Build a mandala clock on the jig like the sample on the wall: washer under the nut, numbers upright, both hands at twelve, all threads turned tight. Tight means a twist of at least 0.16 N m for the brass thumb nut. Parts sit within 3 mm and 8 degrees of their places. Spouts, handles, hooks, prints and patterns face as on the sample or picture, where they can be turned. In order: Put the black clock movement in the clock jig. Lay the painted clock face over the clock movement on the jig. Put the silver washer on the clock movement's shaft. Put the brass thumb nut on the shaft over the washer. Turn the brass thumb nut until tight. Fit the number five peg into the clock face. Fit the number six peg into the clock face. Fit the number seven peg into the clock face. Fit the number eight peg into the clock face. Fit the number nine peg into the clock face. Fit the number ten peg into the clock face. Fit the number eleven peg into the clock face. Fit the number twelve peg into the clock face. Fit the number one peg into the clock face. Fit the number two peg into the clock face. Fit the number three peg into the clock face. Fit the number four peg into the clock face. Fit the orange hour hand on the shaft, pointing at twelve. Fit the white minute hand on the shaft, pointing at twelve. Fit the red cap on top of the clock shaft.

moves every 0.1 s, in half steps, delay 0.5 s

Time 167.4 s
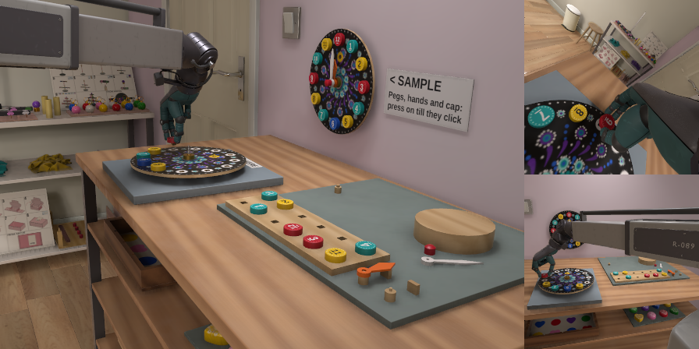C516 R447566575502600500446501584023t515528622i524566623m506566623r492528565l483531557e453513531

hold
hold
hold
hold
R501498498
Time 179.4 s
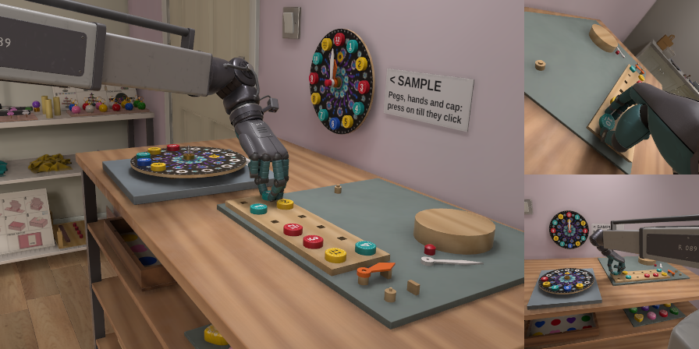C516 R504576502500600500556500417024t515528622i524567623m506566623r492529572l483531563e470522504

R495468511500488500500
R489468521500472500500
R479468539500452500500r499500497l501500499
R469470554500434500500
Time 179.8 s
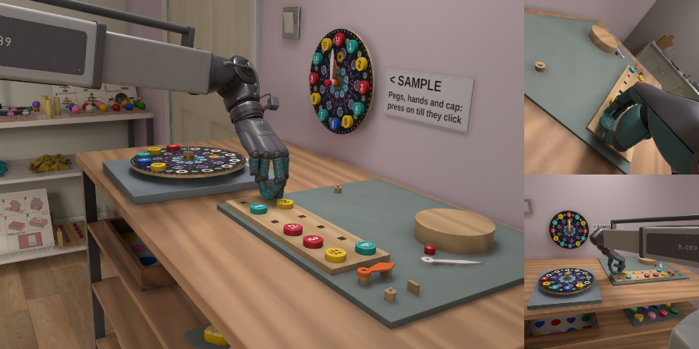C516 R504574502500600500556500417023t515528622i524566623m506566623r492528568l483531560e470521504

R465472563500424500500
R464474565502422501500
R463478567502420501500
R461482568502420501500
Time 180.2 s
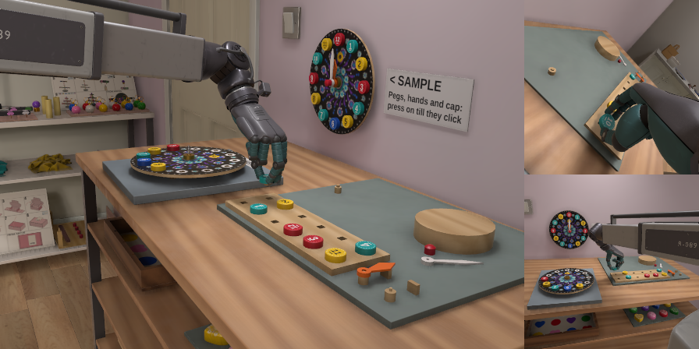C516 R503567505500600500567500426023t515529622i524566623m506566622r492528566l483531558e467516504

R461486568502420501500
R462488569502420501500
R462488569501420503500
R462488571503420503500
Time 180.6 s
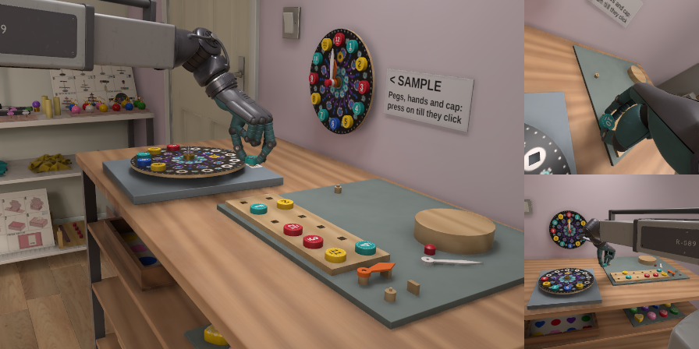C516 R495561519500600499596500472023t515529622i524566623m506566622r492528564l483530557e454510503

R462488569504420502500
R462490569504420502500
R462494569503422503500
R462498569503422503500
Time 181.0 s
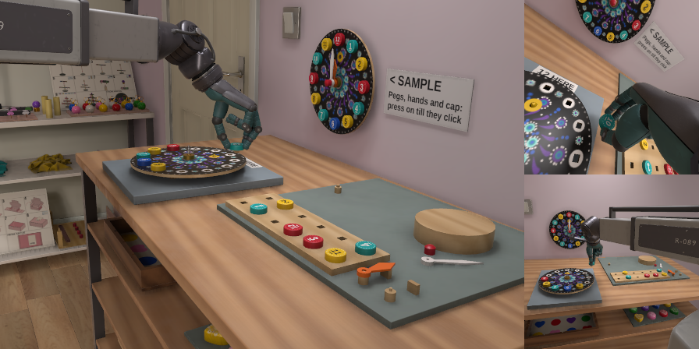C516 R486558533500600498595500530023t515529622i524566623m506566622r492528564l483530557e447507502

R462500569504420502500
R462500569502420501500
R462502569501422503500
R463508567503422503500
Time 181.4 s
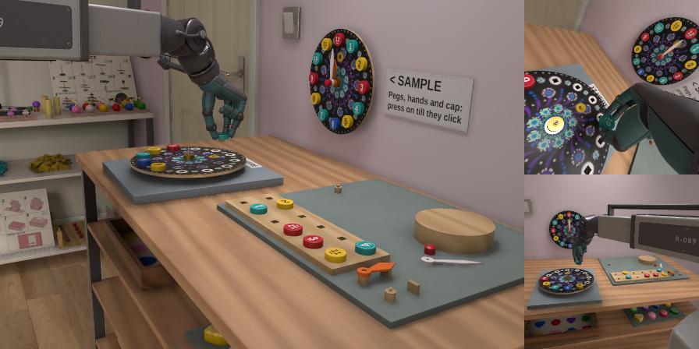C516 R477556548501600498564501577023t515529622i524566623m506566622r492528564l483530557e448505503

R468520560503422503500
R471532553501426503500
R479540541501440503500
R487538527501458503500t502519494m500490496
